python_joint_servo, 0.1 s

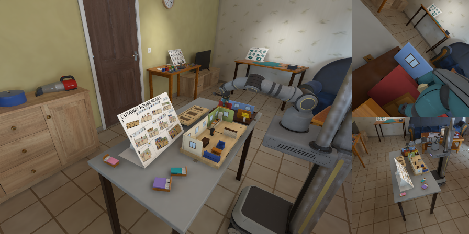R joints -22 72 -58 78 24 44 70, 544 -216 59, 0 0 -100, -1 -100 0, 5, tips 13 31 105, 20 49 105, 6 49 105. Torso joints 577. Base. Camera 112 1105 637, 51 -73 -46, -81 -58 2
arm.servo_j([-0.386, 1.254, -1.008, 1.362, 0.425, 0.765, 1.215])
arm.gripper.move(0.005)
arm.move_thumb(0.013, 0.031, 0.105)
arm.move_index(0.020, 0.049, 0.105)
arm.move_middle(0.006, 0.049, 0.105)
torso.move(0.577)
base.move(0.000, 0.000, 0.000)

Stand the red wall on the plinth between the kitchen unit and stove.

arm.servo_j([-0.387, 1.249, -1.011, 1.362, 0.423, 0.769, 1.214])
arm.gripper.move(0.000)
arm.move_thumb(0.014, 0.044, 0.100)
arm.move_index(0.019, 0.044, 0.103)
arm.move_middle(0.005, 0.044, 0.103)
